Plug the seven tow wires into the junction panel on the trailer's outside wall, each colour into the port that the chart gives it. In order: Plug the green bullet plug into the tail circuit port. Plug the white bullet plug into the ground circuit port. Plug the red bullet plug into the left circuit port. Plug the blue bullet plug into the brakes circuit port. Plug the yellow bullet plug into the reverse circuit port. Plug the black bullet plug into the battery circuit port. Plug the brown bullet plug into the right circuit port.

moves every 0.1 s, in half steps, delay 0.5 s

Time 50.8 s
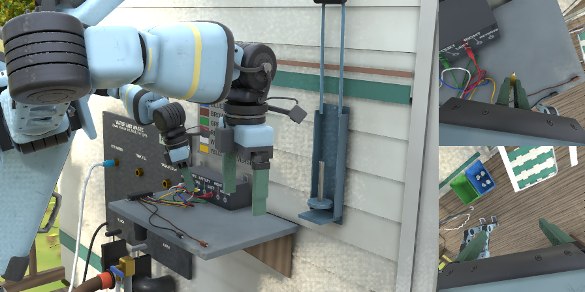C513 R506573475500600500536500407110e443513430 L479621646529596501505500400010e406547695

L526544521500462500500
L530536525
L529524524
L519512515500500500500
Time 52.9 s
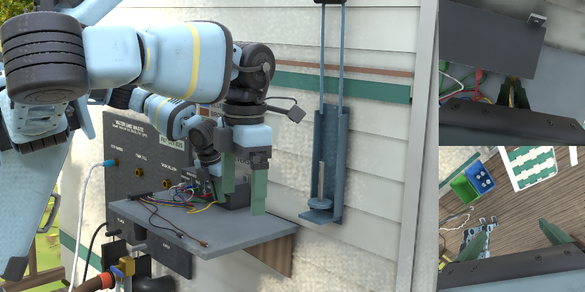C513 R505573475501600500536500407110e443513429 L498634661521596517562500422010e422555685

L519498515
hold
hold
L515500511
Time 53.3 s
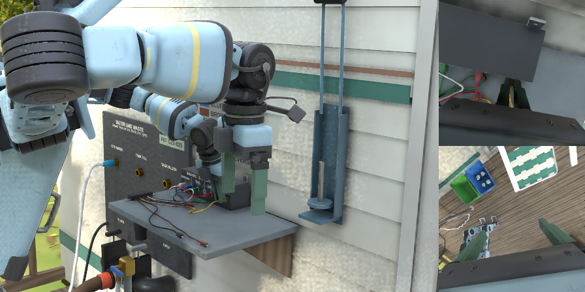C513 R505573475501600501536500407110e443513429 L498634661521596517562500422010e422554685

L507500508
L503500503
L498500499
hold
L498500499
hold
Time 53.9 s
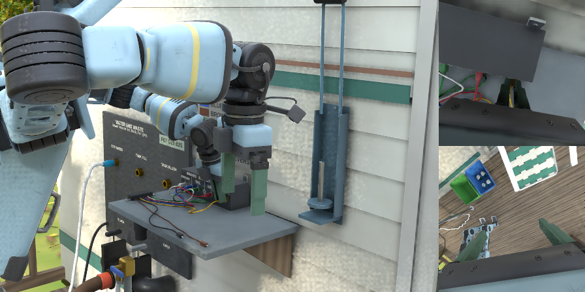C513 R505573475501600501536500407110e443513429 L498634661521596517562500422010e422554685

hold
L496500498500500500512
hold
hold
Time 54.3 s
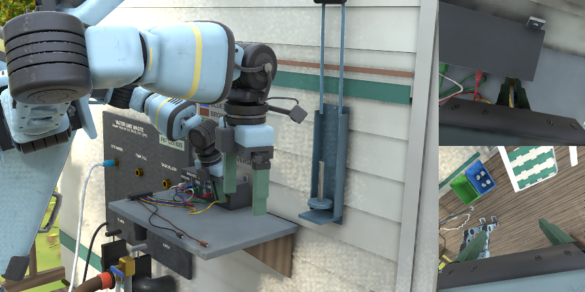C513 R506573475500600500536500407110e443513430 L498634661523596518562500422010e421554686

hold
L500496500
L494474495
L486452487500504500507
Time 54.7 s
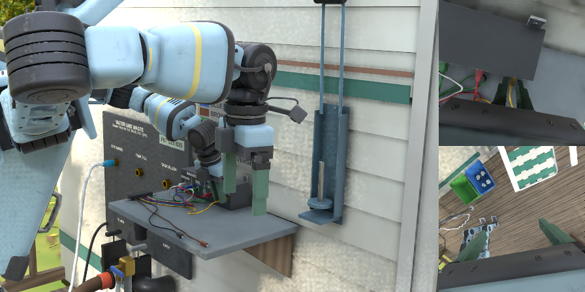C513 R506573475500600500536500407110e443513429 L498634661523596518562500422022e421555686

L479444475500524500500
L472448461500544500500
L472462450500556500500e480474515
L471480443500560500500e487480509
L472494437499560502500
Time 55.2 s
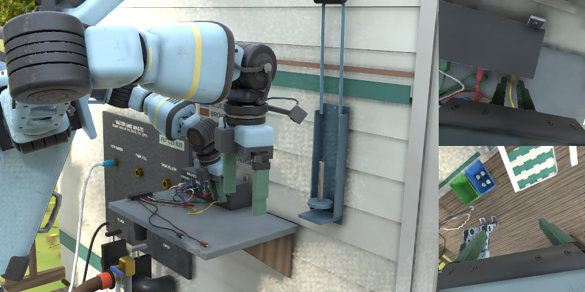C513 R506573475500600500536500407110e443513429 L497630660523596518562500422022e420552687

L474502437499560502500
L474504437500560500500
L472504437500560500500
L470504436500560500500e506496496
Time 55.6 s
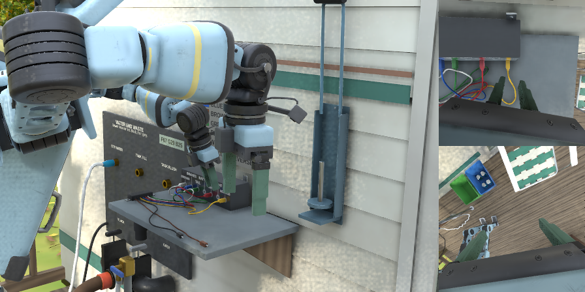C513 R506573475500600500536500407110e443513429 L491621651529595509533500405029e415547690

L470504436499560502500e512494492
L470502436499560502500e516494490
L469504438500560500500
L469506438500560500500
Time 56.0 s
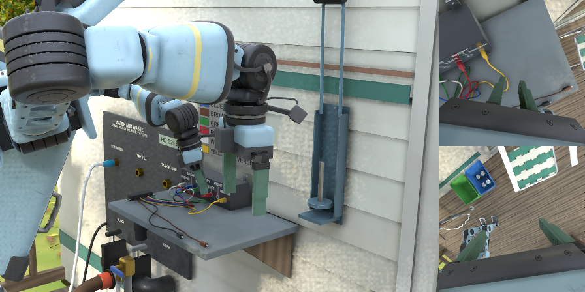C513 R506573475500600500536500407110e443513430 L485621637530595496488500401029e415547691

L468510439499558502500
L471514438500548500500
L475522445500534500500
L483522466500518500500
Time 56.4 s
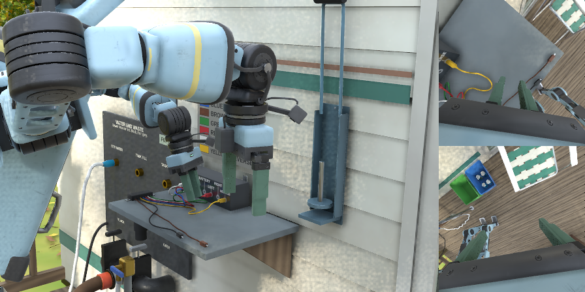C513 R506573475500600500536500407110e443513430 L480621625526596485451500413029e417546689

L492518488500506500500
L499510497
L500506500
hold
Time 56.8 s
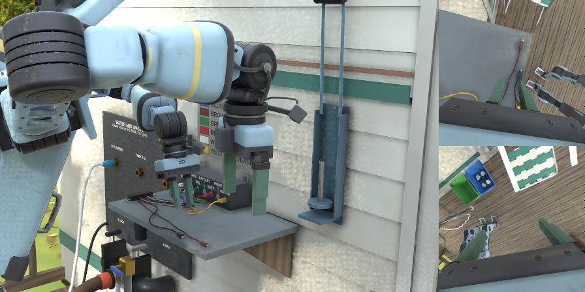C513 R506573475500600500536500407110e443513430 L472624610517595476418500443029e423549685

hold
hold
L500508500
L500520500500502500500
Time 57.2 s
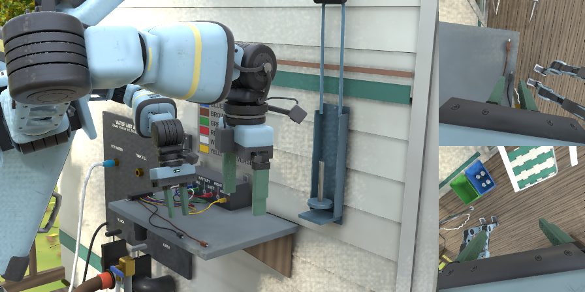C513 R506573475500600500536500407110e443513430 L471627607516595475415500447029e424551684

L499532502500506500500e504512495
L499540502500508500500e505514494
L501540503
L501534503499502502500
L499526502
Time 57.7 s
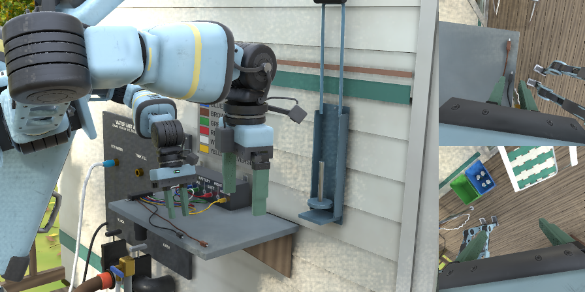C513 R506573475500600500536500407110e443513430 L471628607516595475415500447029e424551684

L499514502
L500506500
L500502500
hold
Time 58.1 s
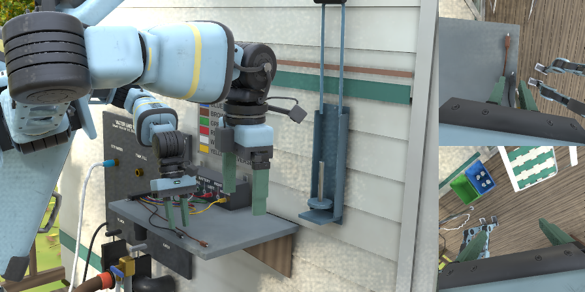C513 R506573475500600500536500407110e443513429 L471637607515595474413500451029e425556683

hold
L500500500500500500471
hold
hold
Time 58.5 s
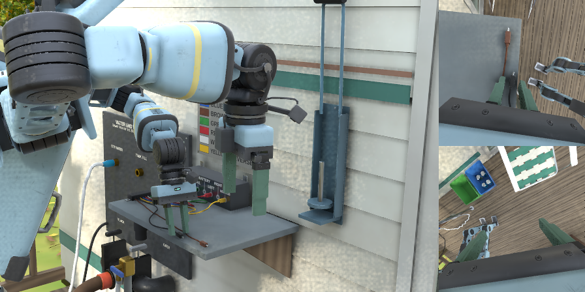C513 R506573475500600500536500407110e443513429 L471639607514596474413499451029e425557682

hold
hold
hold
L499486502
L501462503500498500500
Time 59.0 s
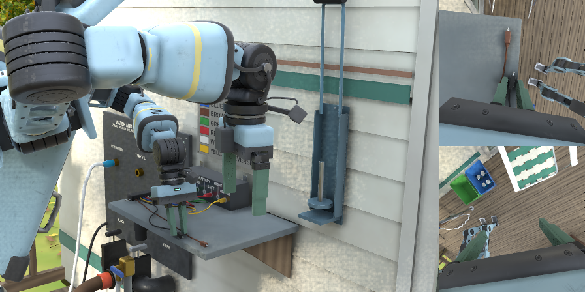C513 R506573475500600500536500407110e443513429 L471639607514596474413499451010e425557682

L503440512501486498500
L505430528501468498500
L508434545500456500500e467462529
L510446560500450500500e463466529
L512460569500448500500e458476529
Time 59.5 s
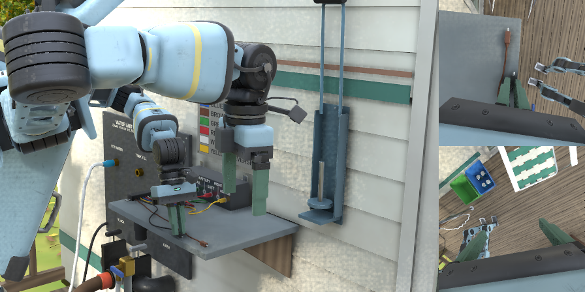C513 R506573475500600500536500407110e443513429 L471637608514596474413500451010e424555683

L512472576500448500500e456484528
L512480580500448500500
L511484582500448500500
L513486583500448500500
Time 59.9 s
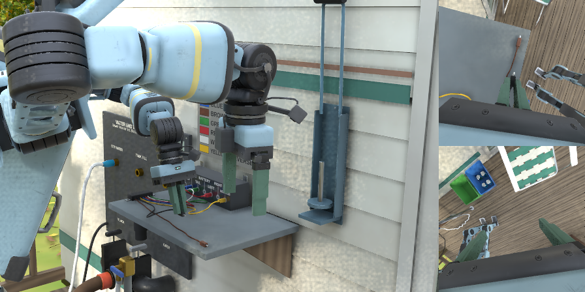C513 R506573475500600500536500407110e443513429 L472625613520595478425500434010e420549687

L513488583500448500500
L512488585501448498500
L510490584503448499500e473490512
L510492584502448501500e479490508
